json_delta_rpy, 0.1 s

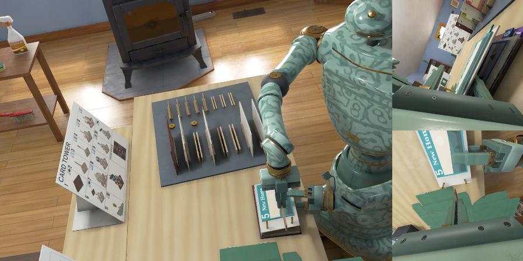R 624 86 161, 14 16 -98, -79 61 -1, 3. L 553 32 69, 64 -77 -1, -15 -11 -98, 62. Base. Camera 1203 674 1257, -37 -64 -67, -77 62 -16

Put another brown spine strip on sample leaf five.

{"right": {"grip": 0.00}, "left": {"position": {"x": -2.2, "y": 1.6, "z": -0.3}}}
